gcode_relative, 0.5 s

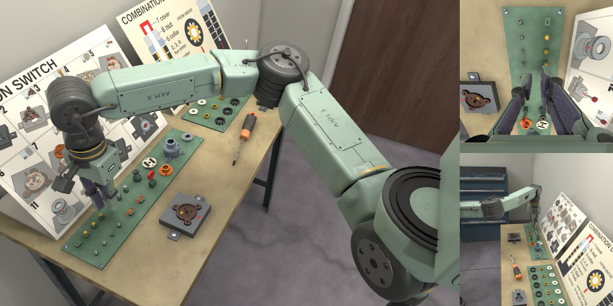R 755 48 884, -1 0 -100, 100 1 -1, 15. Base. Camera 359 332 1457, 28 -65 -71, -90 -43 4

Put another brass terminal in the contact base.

G91 G1 X10.4 Y5.1 Z-16.5
